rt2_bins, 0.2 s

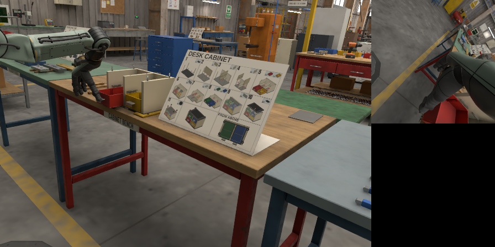R 419 174 917, 19 4 -98, -34 94 -3, 115, tips 19 -13 147, 27 125 149, 5 125 150, -16 126 145. Base. Camera 112 -996 1233, 54 77 -34, 83 -55 6

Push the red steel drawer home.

0 137 145 130 126 125 142 0 128 128 128 128 128 128 128 128 128 128 128 128 128 128 128
